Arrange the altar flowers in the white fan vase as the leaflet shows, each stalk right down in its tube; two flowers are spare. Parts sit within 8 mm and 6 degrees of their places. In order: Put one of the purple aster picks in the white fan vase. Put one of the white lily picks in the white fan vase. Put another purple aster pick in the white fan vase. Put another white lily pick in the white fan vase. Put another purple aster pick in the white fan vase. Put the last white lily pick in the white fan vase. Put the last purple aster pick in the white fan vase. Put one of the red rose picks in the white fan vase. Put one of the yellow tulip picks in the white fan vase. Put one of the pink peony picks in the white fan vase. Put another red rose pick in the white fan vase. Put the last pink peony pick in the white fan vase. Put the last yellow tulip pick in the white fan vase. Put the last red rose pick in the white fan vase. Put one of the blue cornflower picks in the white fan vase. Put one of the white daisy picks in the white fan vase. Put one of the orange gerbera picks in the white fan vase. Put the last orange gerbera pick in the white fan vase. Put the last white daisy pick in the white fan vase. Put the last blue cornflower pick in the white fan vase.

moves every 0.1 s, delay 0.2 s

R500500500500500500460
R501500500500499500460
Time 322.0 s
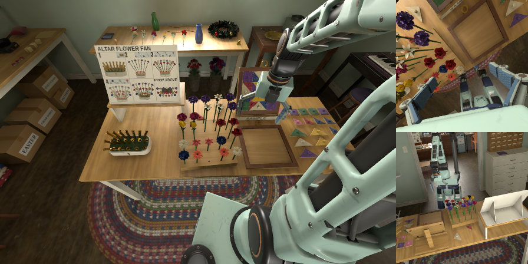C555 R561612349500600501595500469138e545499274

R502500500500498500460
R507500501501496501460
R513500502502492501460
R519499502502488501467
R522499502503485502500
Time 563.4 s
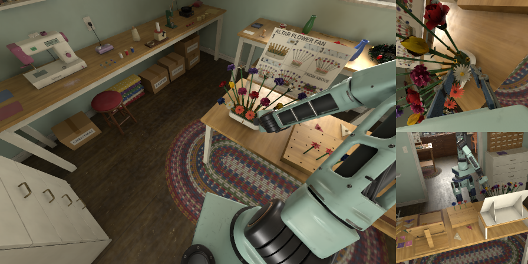C555 R587653379528573562513561422050e591527297

R500504503
hold
hold
R500504503500500500518
hold
hold
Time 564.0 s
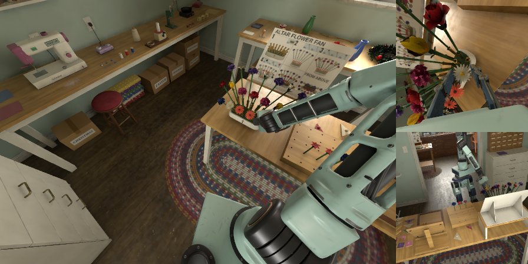C555 R587653379528573562513561422050e591527297

hold
hold
R500500500
hold
hold
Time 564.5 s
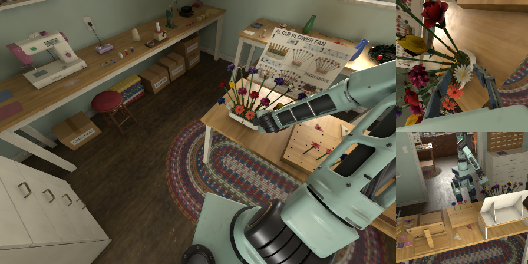C555 R586654379528573562513561422068e591527297

hold
R500497498
R500493495
R499484487
R499476480
R503471472498500501500
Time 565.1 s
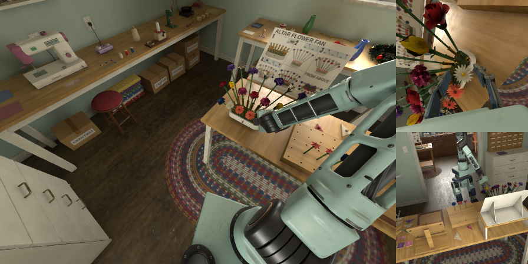C555 R586652377528573562513561422068e589524294

R510472467497500501504
R520480465495501502500
R530490463492502502500
R536496463490502503500
R539498463490502503500
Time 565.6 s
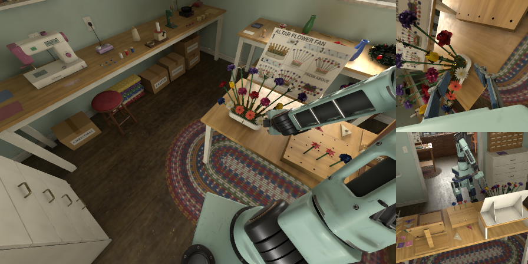C555 R593639361527577558511557419072e579508275

R540500462490502503500
R540501463490502503500
R541500466490503503500
R542499470490503503500
R546500477490502503500
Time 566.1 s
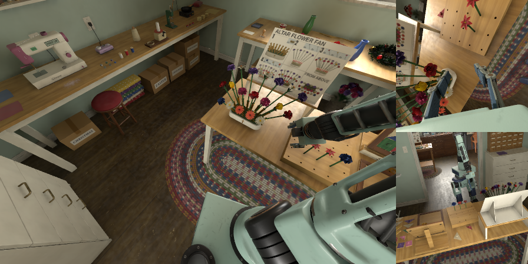C555 R614638340523588542505542409072e572504270

R551501484489503502500
R553501489489503502500
R554500492489502502500
R555500493490502502500
R555500494490503502500
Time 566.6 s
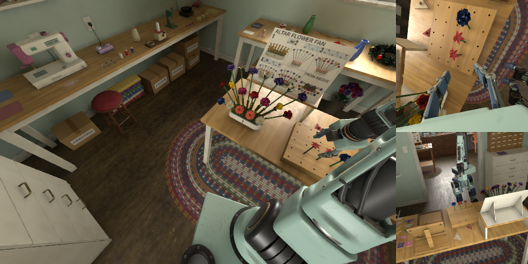C555 R641638330519595523499524403072e577510283

R553500494490503502500
R551501494491502502500
R545503494492502502500
R537505495494502501500
R522507499496501500500
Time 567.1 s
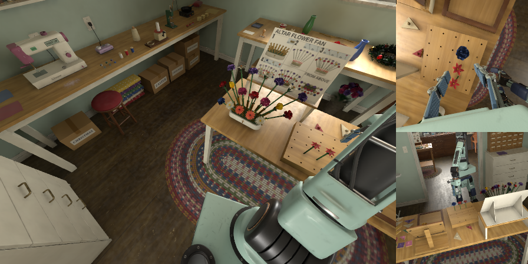C555 R671638326514599504494505400072e592527295

R511507499
R504505500
R501502500
hold
hold
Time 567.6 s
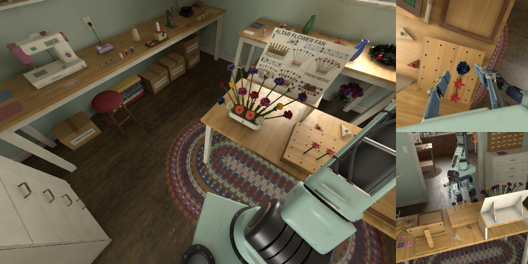C555 R679641325513599498493499400072e597533297

hold
hold
R499503500
R499507500
R498515500
R497521500
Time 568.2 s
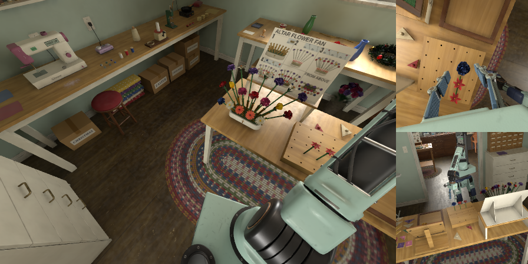C555 R679642325513599499493500400072e597533297

R497524499
R498523500
R499520500
R500516500
R500509500
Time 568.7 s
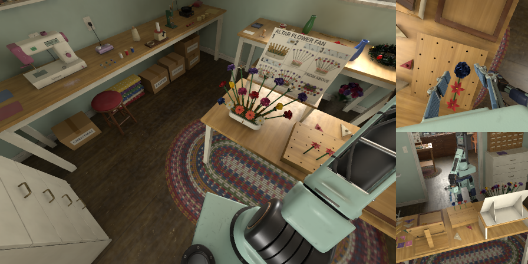C555 R678653325513599498493499400072e600538299

R500504500
R500501500
R500501500
R500500500500500500472
hold
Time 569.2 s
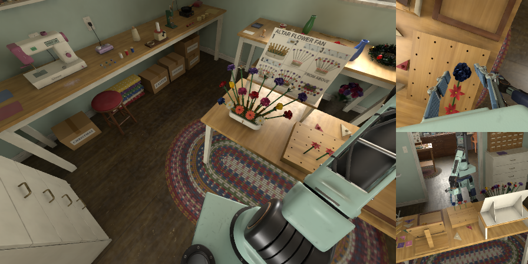C555 R678657325513599499493500400072e600539300

hold
R500500500
hold
hold
hold
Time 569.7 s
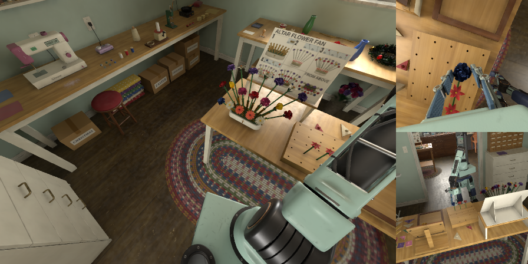C555 R678657325513599499493500400052e600539300

R500500500500500500490
hold
hold
hold
hold
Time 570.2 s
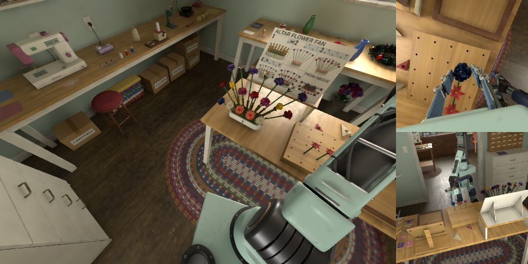C555 R678657325513599499493500400052e600539300

R500499500
R500496500
R500488500
R500479500
R501468500
R501460501500499500500
R497458499
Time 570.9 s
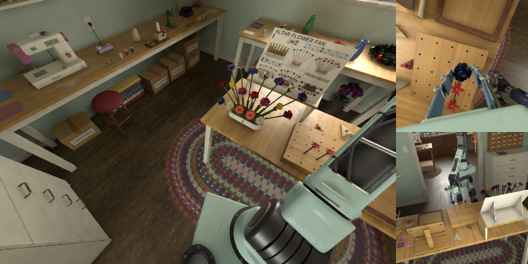C555 R678648325513599499493500400052e598535298

R492461495500499501500
R481471489501498501500
R470484484501498501500
R461493481502498500500
R456497481503498501500
